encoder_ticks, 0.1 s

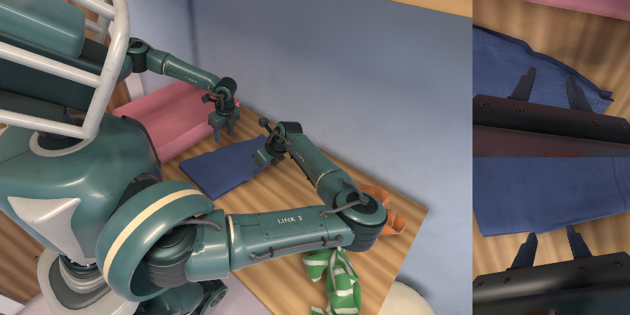R joints 86 38 -98 98 -82 59 -30, 473 -72 845, 3 42 -91, 100 -7 0, 49. L joints 94 26 -107 90 -88 79 149, 488 119 837, 0 9 -100, 100 -7 -1, 50. Torso joints 330. Base. Camera -5 -410 1475, 51 47 -72, 69 -72 2
3028,2485,936,3167,1111,2714,1711,49,3122,2347,830,3071,1044,2950,3740,50,330,0,0,2048

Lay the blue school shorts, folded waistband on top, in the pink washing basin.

3023,2478,933,3161,1105,2710,1713,49,3113,2348,829,3068,1040,2941,3739,50,330,0,0,2048
